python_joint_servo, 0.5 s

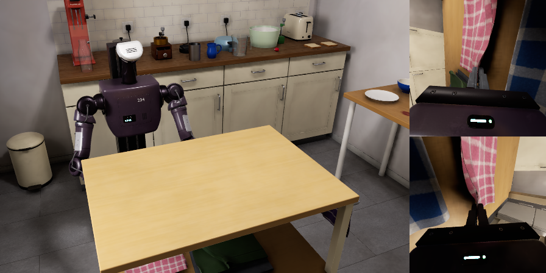R joints 25 18 -37 71 9 -43 -55, 693 -187 451, 76 -9 -64, 64 0 77, 3. L joints 34 7 -49 59 0 -35 -42, 701 9 450, 76 -19 -63, -64 0 -77, 3. Torso joints 399. Base. Camera 1813 -313 1597, -82 34 -47, 38 92 0
right.servo_j([0.430, 0.315, -0.643, 1.242, 0.150, -0.758, -0.966])
right.gripper.move(0.003)
left.servo_j([0.601, 0.121, -0.850, 1.033, 0.009, -0.616, -0.741])
left.gripper.move(0.003)
torso.move(0.399)
base.move(0.000, 0.000, 0.000)

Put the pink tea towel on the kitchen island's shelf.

right.servo_j([0.440, 0.308, -0.628, 1.239, 0.130, -0.768, -0.962])
right.gripper.move(0.024)
left.servo_j([0.611, 0.113, -0.840, 1.028, -0.003, -0.636, -0.737])
left.gripper.move(0.024)
